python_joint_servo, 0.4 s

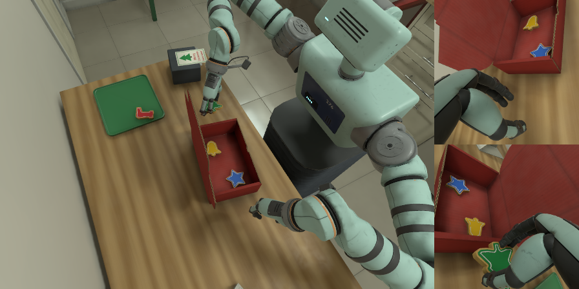R joints 119 89 -87 136 104 -60 57, 449 -149 119, 0 1 -100, 78 63 0, 43, tips 13 6 104, 18 55 106, 3 69 105. L joints 71 81 -27 119 130 -100 37, 471 227 128, -10 13 -99, -62 76 17, 32, tips 13 -16 104, 18 -62 106, 4 -61 106. Torso joints 135. Base. Camera 680 285 759, -25 -41 -87, -89 44 5
right.servo_j([2.085, 1.554, -1.522, 2.370, 1.811, -1.056, 0.991])
right.gripper.move(0.043)
right.move_thumb(0.013, 0.006, 0.104)
right.move_index(0.018, 0.055, 0.106)
right.move_middle(0.003, 0.069, 0.105)
left.servo_j([1.237, 1.410, -0.479, 2.082, 2.267, -1.745, 0.646])
left.gripper.move(0.032)
left.move_thumb(0.013, -0.016, 0.104)
left.move_index(0.018, -0.062, 0.106)
left.move_middle(0.004, -0.061, 0.106)
torso.move(0.135)
base.move(0.000, 0.000, 0.000)

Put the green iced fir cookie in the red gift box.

right.servo_j([2.072, 1.250, -1.488, 2.184, 1.779, -1.007, 0.943])
right.gripper.move(0.028)
right.move_thumb(0.014, 0.018, 0.104)
right.move_index(0.017, 0.046, 0.103)
right.move_middle(0.003, 0.066, 0.105)
left.servo_j([1.235, 1.412, -0.477, 2.084, 2.267, -1.743, 0.646])
left.gripper.move(0.033)
left.move_thumb(0.012, -0.017, 0.104)
left.move_middle(0.004, -0.061, 0.105)
